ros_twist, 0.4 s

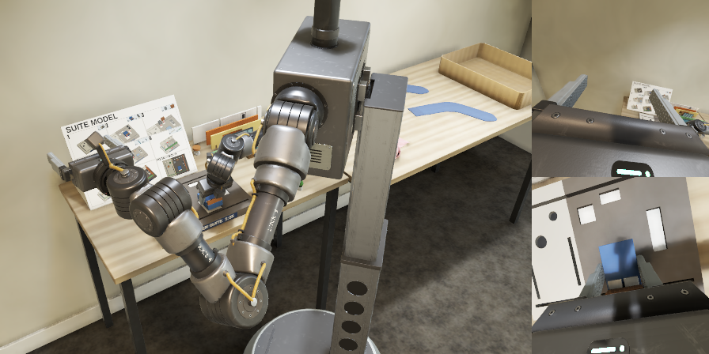R 421 -112 860, 34 -30 -89, -66 -75 0, 55. L 465 442 1406, 82 -56 -7, -56 -82 -6, 110. Base. Camera -134 1226 2022, 21 -77 -60, -97 -26 1

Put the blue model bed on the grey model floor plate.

right_twist: {linear: {x: -0.002, y: 0.002, z: -0.008}, angular: {x: 0.01, y: -0.01, z: -0.01}}
right_gripper: {position: 0.045}
left_twist: {linear: {x: 0.000, y: 0.000, z: 0.000}, angular: {x: 0.00, y: 0.00, z: 0.00}}
left_gripper: {position: 0.110}
cmd_vel: {linear: {x: 0.000, y: 0.000}, angular: {z: 0.000}}
